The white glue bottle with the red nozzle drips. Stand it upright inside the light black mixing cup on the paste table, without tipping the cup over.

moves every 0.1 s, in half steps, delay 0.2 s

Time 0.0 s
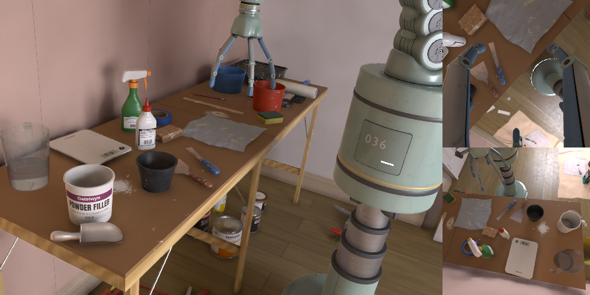C525 R524583549500600500577500437182t500400692i595469692m559581692r441581692l405469692e566473548

hold
R497500501t500506500i494502500m497495500r503495500l506502500
R491500501499502502500t500512500i489504500m493491500r507491500l511504500
R482500501498508504500t500511500i489504500m493491500r507491500l511504500
R472500503500512504500t500508500i490503500m494491500r506491500l510503500
R459502504499516506500t500506500i490503500m494491500r506491500l510503500
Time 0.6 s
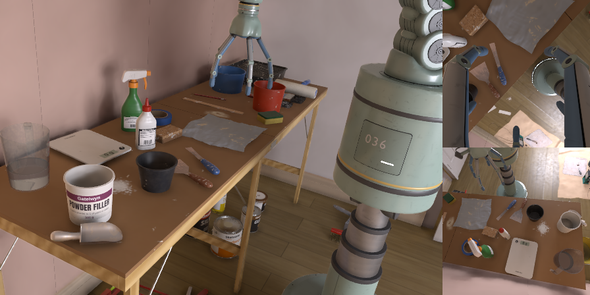C525 R522583549499600500576501435166t500411692i584473692m552572692r448572692l416473692e565473548

R446502505499520508500t500505500i490503500m494491500r506491500l510503500
R438502508500522511500t500506500i490503500m494491500r506491500l510503500
R434504507499524513500t500507500i490503500m494491500r506491500l510503500
R431502508499524513500t500508500i490503500m494491500r506491500l510503500
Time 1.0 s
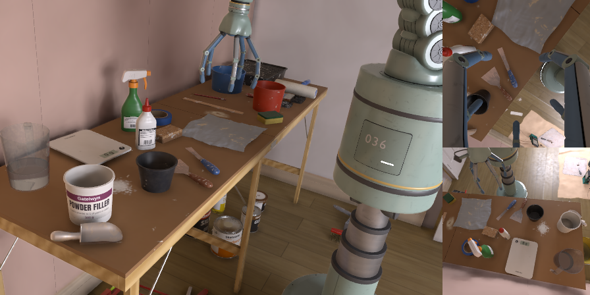C525 R511583551494600499566504425143t500419692i572477692m544561692r456561692l428477692e559476545

R431504508499524513500t500508500i489503500m493491500r507491500l511503500
R431506508501526513500t500509500i491503500m494492500r506492500l509503500
R431504510501526513500t500509500i496501500m497496500r503496500l504501500
R434508507499526513500t500509500i497501500m498498500r502498500l503501500
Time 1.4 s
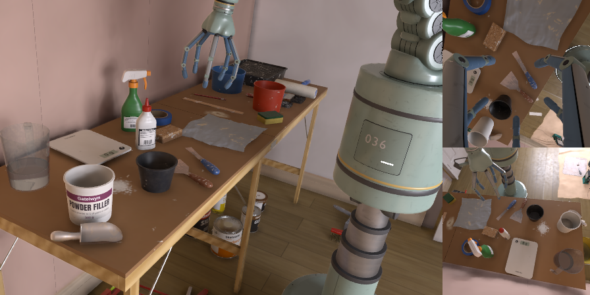C525 R493584552484599500548508413114t500431692i558481692m536549692r464549692l442481692e552481540

R431508508499526513500t500498500m499498500r501498500
R433512508499524513500t500509499i480506498m488484498r512484498l520506498
R433514508501524513500t500502500i499500500m500500499r500500499l501500500
R433516510501526513500t500510500i494502500m497496500r503496500l506502500
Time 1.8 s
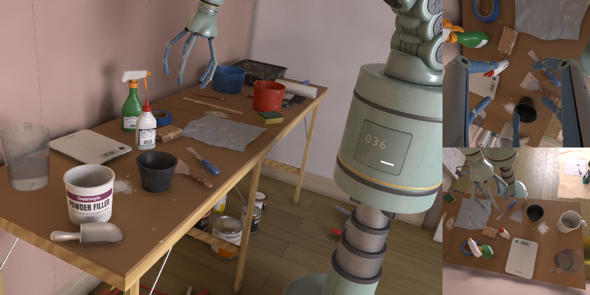C525 R480586554477597502532510406103t500435692i553483691m532544691r468544691l447483691e543489534

R435522509499526513500t500501500i510497501m506509501r494509501l490497501
R437526510501524513500i506498500l494498500
R443530506501524513500t500498500
R456534505500518511500
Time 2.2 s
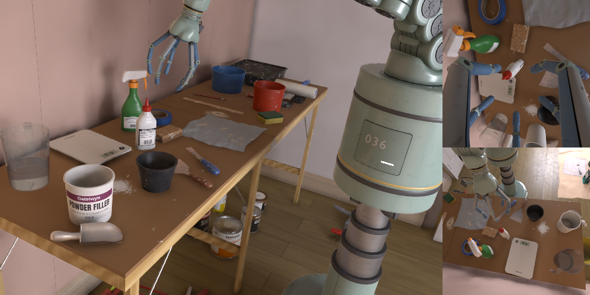C525 R465590556470595507513511402102t500442691i554482692m533546692r467546692l446482692e534500529

R466536507499510508500
R481530505
R492522503501502503500
R496512498
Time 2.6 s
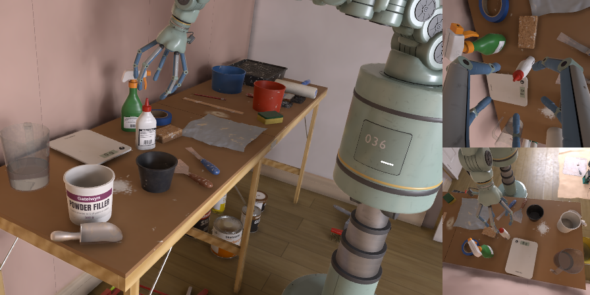C525 R457597557466594509503511401105t500441692i556482692m534547692r465547692l444482692e530510529

R499506497
R501502498
hold
hold
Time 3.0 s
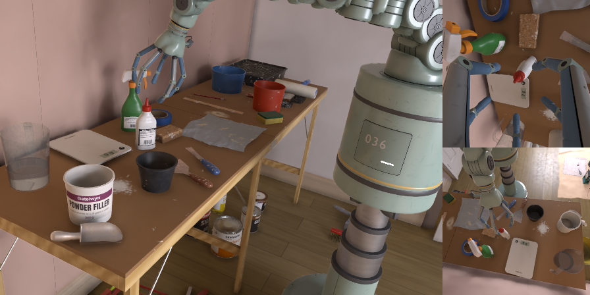C525 R457598557465593509503511401105t500441692i556482692m535547692r465547692l444482692e530511528

Rt500506500i494502500m497495500r503495500l506502500
R499504502t500512500i489504500m493491500r507491500l511504500
R499508502t500512500i489504500m493490500r507490500l511504500
R499512502t500512500i489504500m493490500r507490500l511504500
R497516503t500512500i488504500m493490500r507490500l512504500
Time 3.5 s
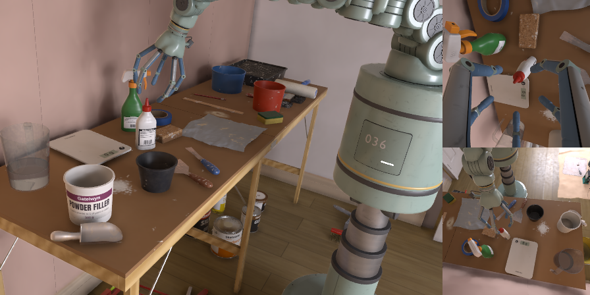C525 R457599557465593509503511401085t500452692i547485692m529540692r471540692l453485692e530512528

R494522504t500512500i488504500m493490500r507490500l512504500
R493528506t500512500i488504500m493490500r507490500l512504500
R495530507t500503499i496501499m497496499r503496499l504501499
R493532506t500510497i486504496m491488496r509488496l514504496
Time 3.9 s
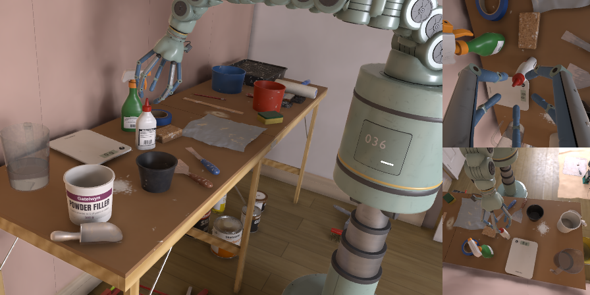C525 R456604558465593509503511401055t500467692i533489692m520528692r480528692l467489692e529516529

R493530506t500503500i496501500m498497500r502497500l504501500
R494524504t500508499i491503498m494492498r506492498l509503498
R496520505t500498502i503499502m502503502r498503502l497499502
R497520503
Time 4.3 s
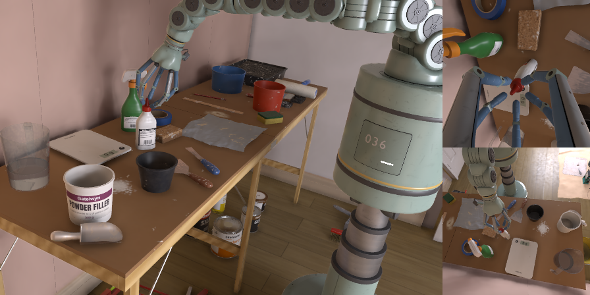C525 R454611559465593509503511401035t500475690i523493690m514519690r486519690l477493690e527522531

R497518501
R497512501
R497506501
Re499494506
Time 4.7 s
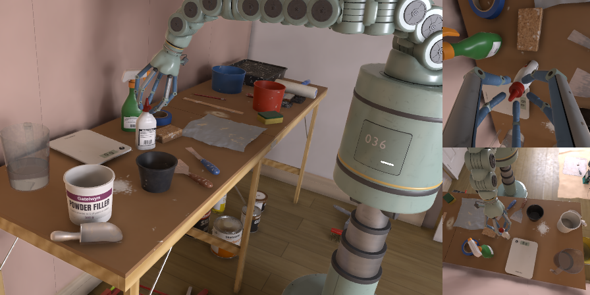C525 R454614559465593509503511401043t500472692i526491691m516522691r484522691l474491691e527526531

R500500500
hold
Rt500501500
Rt500506500i496501500m497496500r503496500l504501500
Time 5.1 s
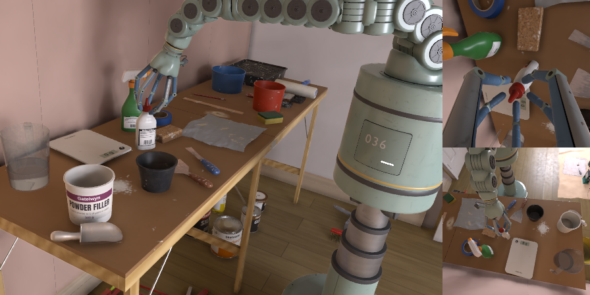C525 R454614560465593509503511401043t500472692i526491691m516522691r484522691l474491691e527526532

hold
Rt500506500i496501500m497496500r503496500l504501500
Rt500506500i496501500m497496500r503496500l504501500
Rt500506500i496501500m497496500r503496500l504501500
Rt500506500i496501500m497496500r503496500l504501500
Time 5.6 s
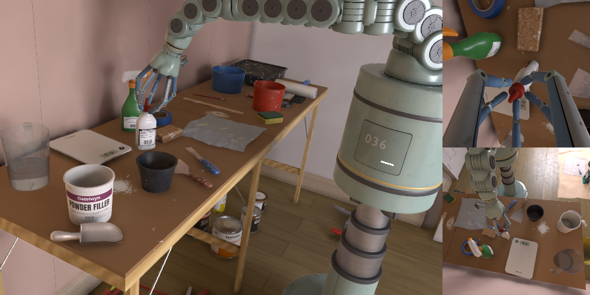C525 R454614560465593509503511401030t500480692i522493691m513518691r487518691l478493691e527526532

Rt500500499i496501500m500500499r500500499l505501500
Rt500500499i495502500m500500499r500500499l500500499
Rt500508497i494502498m495493497r505493497l506502497
Rt500517494i484505493m488483493r512483493l517506493
Rt500524491i474508488m482475488r518475488l528509488
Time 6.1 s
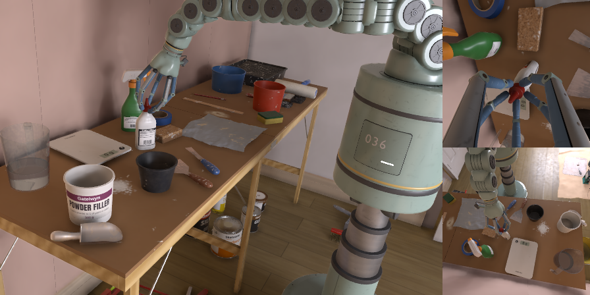C525 R454614560465593509503511401028t500482692i518494692m512517691r488517691l480493691e527526532

Rt500524490i473509487m481475487r519473486l530510487
hold
hold
R500492500
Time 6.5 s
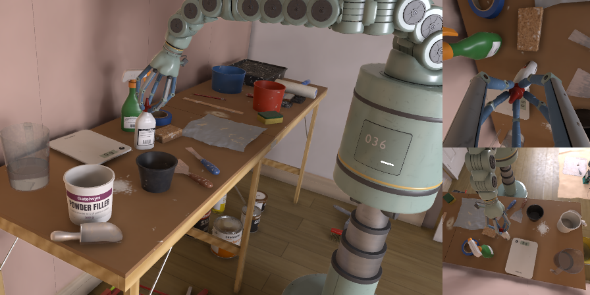C525 R454614560465593509503511401024t500483692i516495691m511515691r489515691l482494691e527526532

R500480500
R498462499
R500444500
R500424500501498498500
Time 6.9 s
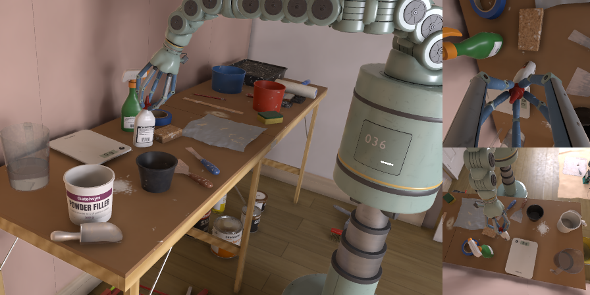C525 R453608560465593509503511401024t500483692i516495691m511515691r489515691l482494691e527523532

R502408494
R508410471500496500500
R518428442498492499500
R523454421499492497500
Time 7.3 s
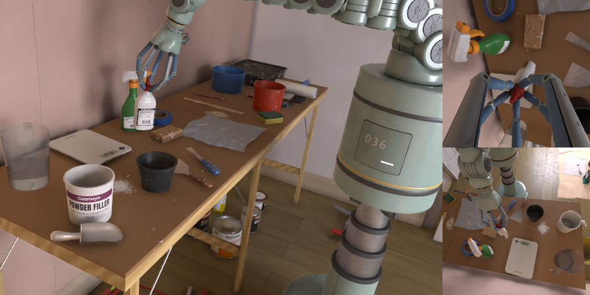C525 R454592557465593509505511401024t500483691i516495691m511515691r489515691l482494691e529509529

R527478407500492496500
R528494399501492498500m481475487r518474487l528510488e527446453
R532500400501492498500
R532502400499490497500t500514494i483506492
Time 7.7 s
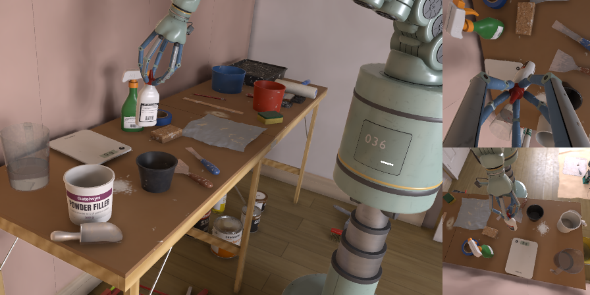C525 R460586538465594507511511401000t500494688i506498686m504505687r496505687l494498686e535495519

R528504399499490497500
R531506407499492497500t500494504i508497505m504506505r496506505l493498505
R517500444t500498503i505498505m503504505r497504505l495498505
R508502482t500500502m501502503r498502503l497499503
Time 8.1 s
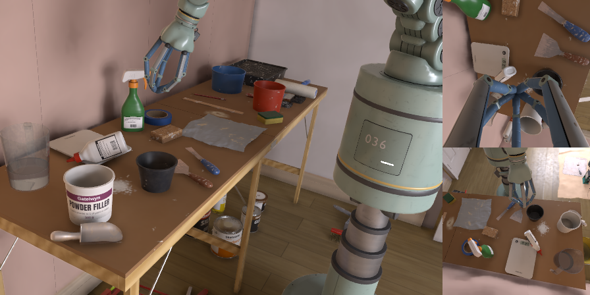C525 R466587516465594504518511402002t500493689i507498687m504506688r496506688l493498688e540488511

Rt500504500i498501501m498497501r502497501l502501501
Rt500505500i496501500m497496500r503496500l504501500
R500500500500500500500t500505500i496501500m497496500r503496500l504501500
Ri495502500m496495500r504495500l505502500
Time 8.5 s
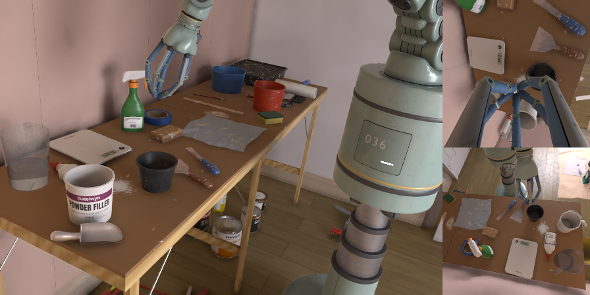C525 R467587514466594504518511402004t500494692i510497691m505507692r495507692l490497692e540487510

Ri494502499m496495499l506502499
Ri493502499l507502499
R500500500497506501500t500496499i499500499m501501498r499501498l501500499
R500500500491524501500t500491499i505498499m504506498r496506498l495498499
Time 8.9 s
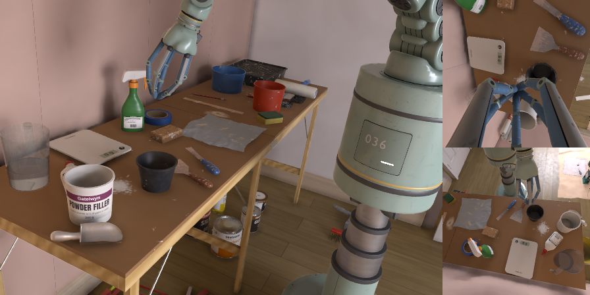C525 R467587514466594504518511402002t500495692i509497693m505506693r496506694l491497693e540487510

R500500500484544502500t500486499i510497498m507510498r493510498l490497498
R500500500478562501500t500483500i514495499m509513500r491513500l486495499
R501500498472574503500t500483500i517495500m510514500r490514500l483495500
R500502500471582503500t500483500i517494500m510514500r489514500l483494500
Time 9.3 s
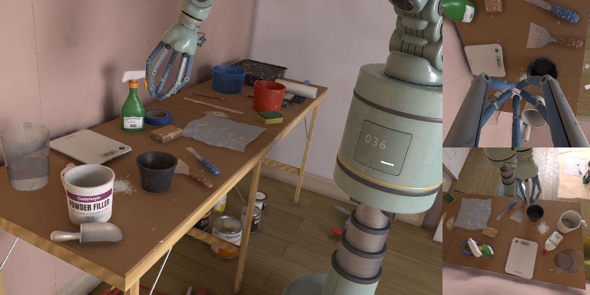C525 R467587514466594504488500401027t500480691i518494691m511516691r489516691l482494691e541489509

R499500502470588505500t500487500i514496500m508512500r491512500l486496500e503510488
R500500500470590505500e502500496
R501500498468588504500e500498500
R503502499466588503500e500498504
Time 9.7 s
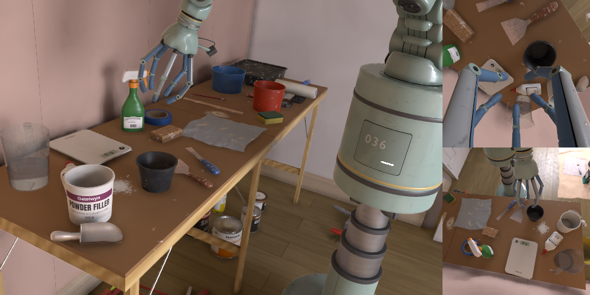C525 R467587514465594504426476437065t500461692i537488691m523531691r477531692l463488691e542491507

R502502501466588503500e498500504
R501500503468590504500e499502497
R500500500468588504500e500504496
R501500498468584504500e497500501
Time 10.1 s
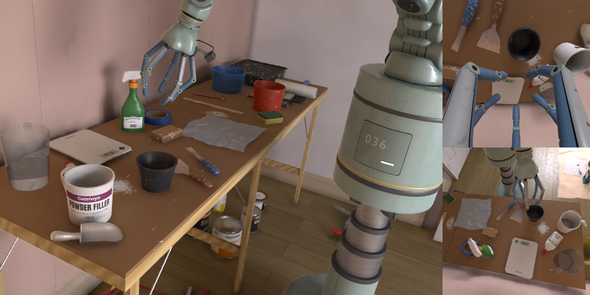C525 R467587514466594504406466494066t500461692i537488691m523531691r477532692l463488691e542491507

R500500500472576503500e497498501
R498500499477566503500e497496501
R498500499480556502500
R493500501483544504500e502506496
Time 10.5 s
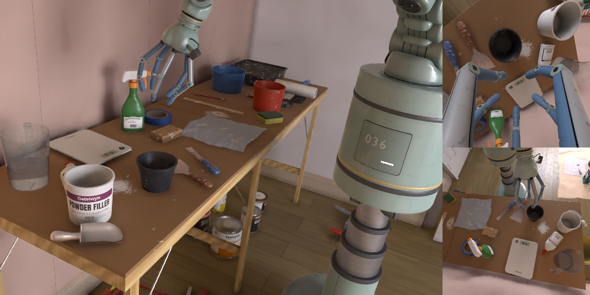C525 R467587514466594504424469557066t500461692i537488691m523532691r477532692l463488691e541491507

R483500499488538508500e497504497
R468498499490534513500
R456496501492532518500
R445496501492532523500
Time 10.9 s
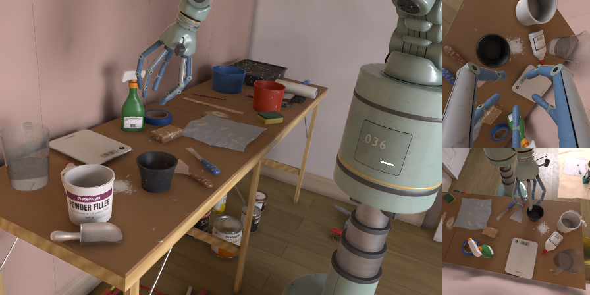C525 R463587514462592505442472577066t500461692i537488691m523532691r477532692l463488691e541492505

R438496502493530525500
R433498500495528526500
R426498499496526531500
R422498499497524533500
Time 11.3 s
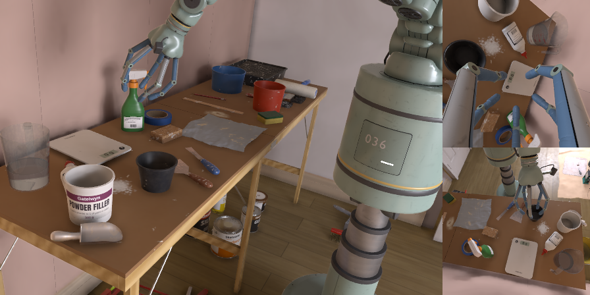C525 R450586514449585511466469589066t500461692i537488691m523532691r477532692l463488691e538500499

R421498501495522533500
R422496499495522533500
R426496501492522534500
R432498501490520533500
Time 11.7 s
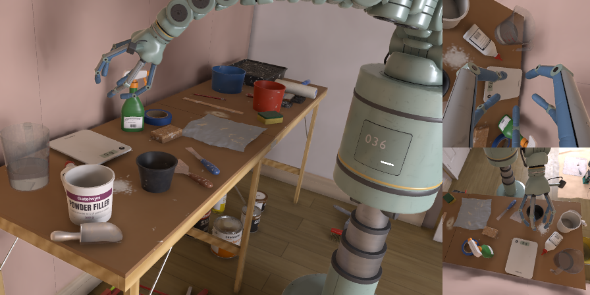C525 R432585515434573518490468594066t500461692i537488691m523532691r477532692l463488691e534513492

R436498501489518530500
R446498499488516528500e486562496
R458500497486514522500e488546502
R471500501488510517500e491534505
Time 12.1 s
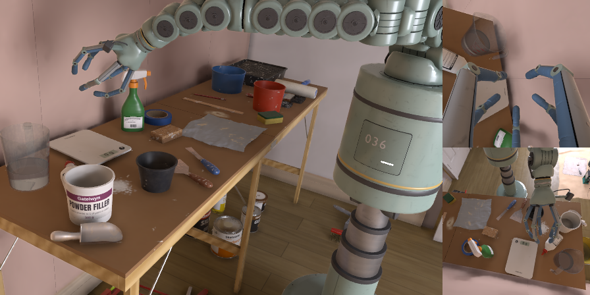C525 R418584515423560523510476597066t500461692i537488691m523532691r477532692l463488691e530529490

R482502501493506510500e497524503
Re500508500
R498500499499500502500
hold
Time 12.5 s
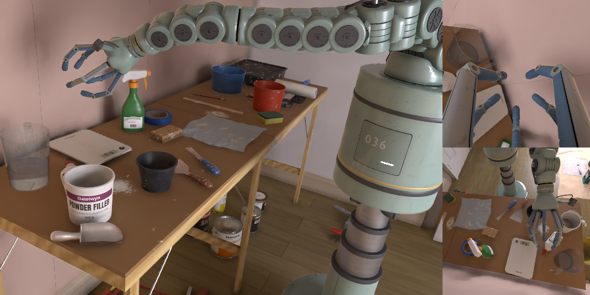C525 R414583515420555524517483597066t500461692i537488691m523532691r477532692l463488691e528534490

hold
R500502500
R500508500
R500518500e500520500
R500530500e500532500
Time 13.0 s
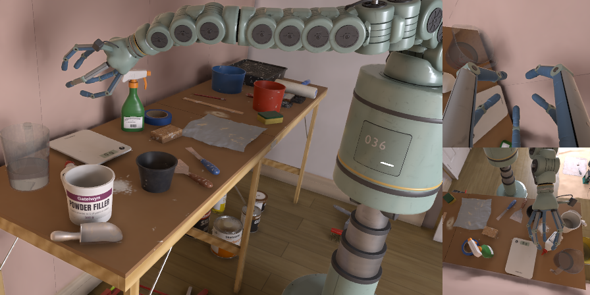C525 R413584515420555524517483597066t500461692i537488691m523532691r477532692l463488691e528534490

R500540500e500540500
R500546500e500546500
R500556500e500554500
R500552500e500552500
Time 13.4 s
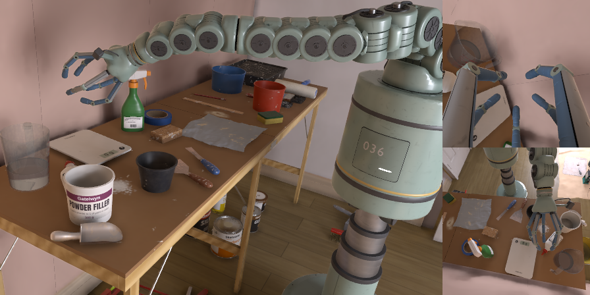C525 R414591515420555524517483597066t500461692i537488691m523532691r477532692l463488691e528543490

R499546502e500548500
R500546500e500546500
R500546500e500546500
R500544500e500544500
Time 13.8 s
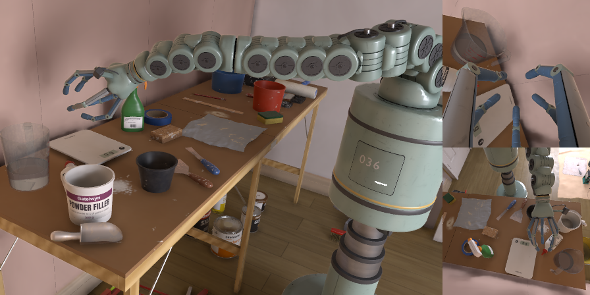C525 R413602515420555524517483597066t500461692i537488691m523532691r477532692l463488691e528554491

R500542500e500542500
R500544500e500542500
R500544500e500542500
R500540500e500540500
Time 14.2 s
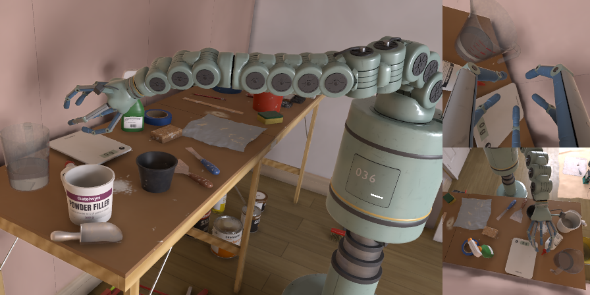C525 R413612515420555524517483597066t500461692i537488691m523532691r477532692l463488691e528564491

R500536500e500538500
R500536500e500538500
R500540500e500540500
R500540500e500540500
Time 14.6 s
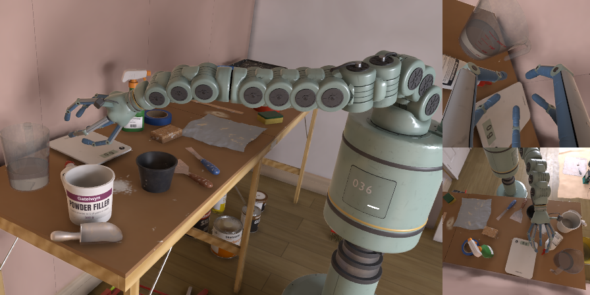C525 R413621515420555524517483597066t500461692i537488691m523532691r477532692l463488691e528572491

R500540500e500540500
R500540500e500540500
R500536500e501536498
R500528500e501528498
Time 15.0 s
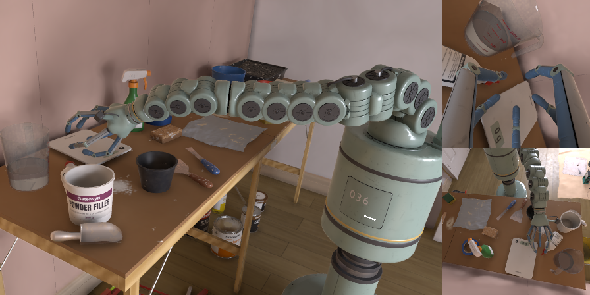C525 R413630515420555524517483597066t500461692i537488691m523532691r477532692l463488691e528581491

R500516500
hold
hold
hold
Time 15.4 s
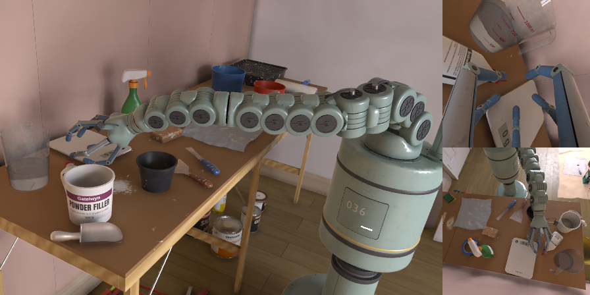C525 R413634515420555524517483597066t500461692i537488691m523532691r477532692l463488691e528585490

hold
hold
R496504498500502500500
R493508495e494514499
R488516493499502502500e491516501
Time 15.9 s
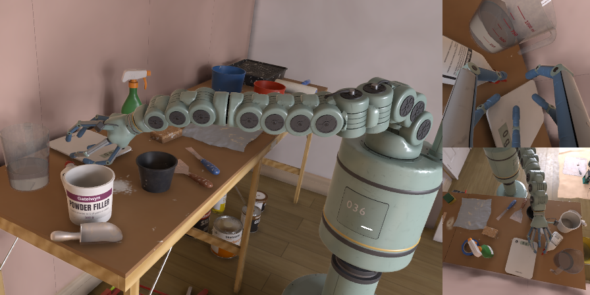C525 R413635515420555524518483597066t500461692i537488691m523532691r477532692l463488691e528586490

R487518490497504501500e488528503
R484520491499504502500e486538507
R486514492499502502500
R491514496497502501500
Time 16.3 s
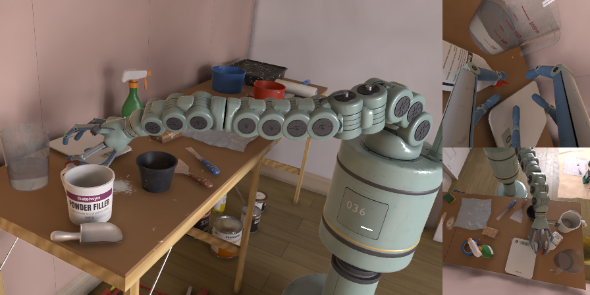C525 R410638513420554526521484597066t500461692i537488691m523532691r477532692l463488691e526592491

R493512497t500503500i497501500m498498500r502497500l503501500
R495506496t500503499i496501499m498497499r503496499l504501499
R499502497t500510498i486504497m492488497r509488497l514504497e502488496
R501502498t500518495i476508493m485480493r515480493l524508493e502492496
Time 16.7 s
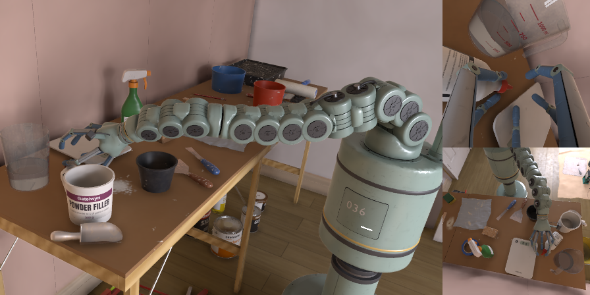C525 R409640512420554527522485596063t500463691i536488691m522531691r478531692l464488691e524594492

R501502498500500500500t500522494i472509491m483476491r517476491l528509491e499496497
Rt500494502i510497503m506508503r494509503l491497503e501500498
R500502500t500487505i516495506m510514506r490514506l482494507
R500502500t500484506l477492508e498494499
